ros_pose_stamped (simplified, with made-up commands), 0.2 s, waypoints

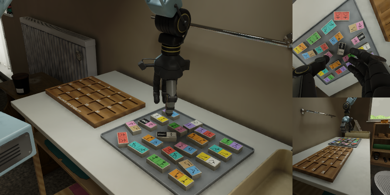R 638 -205 919, 1 3 -100, 79 61 2, 58, tips 0 -48 176, 30 33 178, 0 33 178, -30 33 178. Camera -145 -607 1365, 76 47 -44, 53 -85 1
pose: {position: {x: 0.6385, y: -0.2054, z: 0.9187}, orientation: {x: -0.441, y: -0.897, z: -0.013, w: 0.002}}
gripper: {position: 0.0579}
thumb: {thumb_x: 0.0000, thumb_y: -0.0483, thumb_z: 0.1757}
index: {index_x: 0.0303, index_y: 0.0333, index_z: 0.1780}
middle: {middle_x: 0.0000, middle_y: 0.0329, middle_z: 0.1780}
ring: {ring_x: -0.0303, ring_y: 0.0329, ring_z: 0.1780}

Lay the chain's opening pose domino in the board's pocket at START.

pose: {position: {x: 0.6420, y: -0.2032, z: 0.8845}, orientation: {x: -0.472, y: -0.882, z: -0.015, w: -0.004}}
gripper: {position: 0.0449}
thumb: {thumb_x: 0.0000, thumb_y: -0.0363, thumb_z: 0.1757}
index: {index_x: 0.0303, index_y: 0.0306, index_z: 0.1781}
middle: {middle_x: 0.0000, middle_y: 0.0303, middle_z: 0.1781}
ring: {ring_x: -0.0303, ring_y: 0.0303, ring_z: 0.1781}
